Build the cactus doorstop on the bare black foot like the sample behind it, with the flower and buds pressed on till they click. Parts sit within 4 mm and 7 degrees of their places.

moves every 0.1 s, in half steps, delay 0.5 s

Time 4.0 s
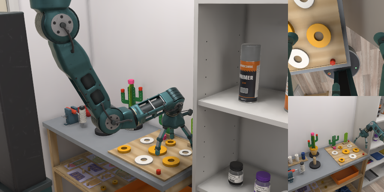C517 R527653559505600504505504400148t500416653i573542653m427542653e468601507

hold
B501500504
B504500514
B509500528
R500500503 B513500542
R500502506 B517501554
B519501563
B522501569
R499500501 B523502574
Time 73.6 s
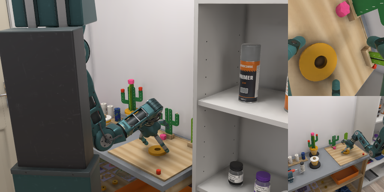C517 R514668605540579546591470473125t500429652i562536652m439535652e456629533

R499524499500502500500t500505500i495497500m510494500
R499514499t500503500i495497500m505497500
R500506500t500494500m502499500
Rt500499500i491495500m507496500
Rt500504500i487493499m513492499
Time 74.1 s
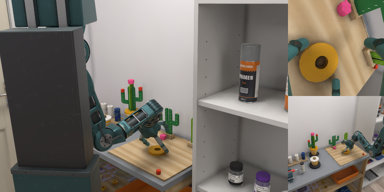C517 R514670605540579546591470473110t500438652i555532652m444532652e456630533

Rt500508500i487492499m513492499
Rt500513500i485491498m517490498
Rt500514500i490494499m515490499
Rt500511500i497498500m511492499
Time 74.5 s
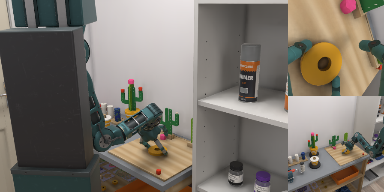C517 R514673605541579546591470472098t500441653i548528652m450529652e455630532

Rt500508500i504502501m508494500
Rt500506500i507504502m506494500
R500498500t500505500i508504501m505495500
R499482501t500504500m505496500
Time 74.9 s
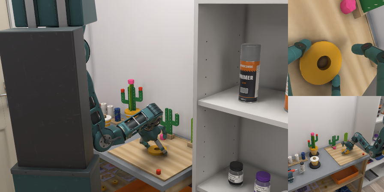C517 R514673605540579546591470472085t500440652i534520651m454526652e455630532

R495460506501498499500i504502500m505496499
R481438521501496499500t500503500i503502500m505496499
R463426534500496500500t500505500i501500500m506495499
R448432550500494500500t500506500i498499500m507494500
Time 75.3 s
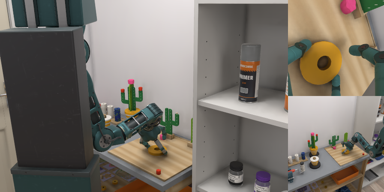C517 R514673605540579546591470472084t500440653i533519652m454527653e455630532

R437444562500494500500t500507500m507494500
R430456569500494500500m507493500
R426464571500494500500t500506500m506493499
R425470572501494501500t500505500i501500500m506494499
